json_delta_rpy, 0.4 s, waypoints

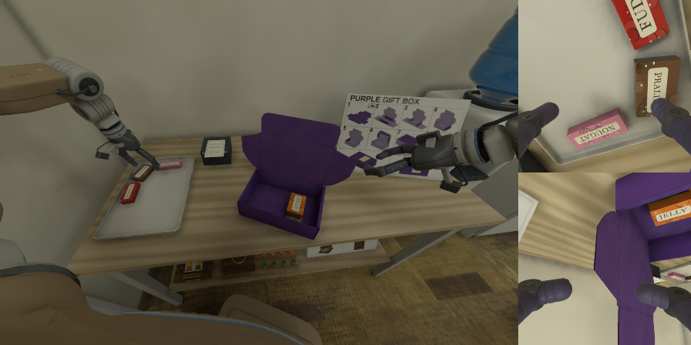R 505 -130 226, 37 60 -71, -86 52 0, 50, tips 0 -34 132, 0 33 132. L 405 578 87, 11 -2 -99, -7 100 -3, 81, tips 0 49 146, 0 -48 147. Base. Head 19 45. Camera 105 29 518, 66 23 -71, 33 -94 0

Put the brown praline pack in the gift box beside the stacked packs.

{"right": {"position": {"x": 0.4, "y": 0.0, "z": -0.4}, "index": {"index_x": 0.0, "index_y": 0.6, "index_z": 0.0}}, "left": {"position": {"x": -2.9, "y": 66.4, "z": -4.6}, "rotation": {"roll": 1.4, "pitch": 0.5, "yaw": 1.0}, "thumb": {"thumb_x": 0.0, "thumb_y": 0.2, "thumb_z": 0.0}, "index": {"index_x": 0.0, "index_y": -0.6, "index_z": -0.2}}, "head": {"pan": -0.1, "tilt": 0.0}}
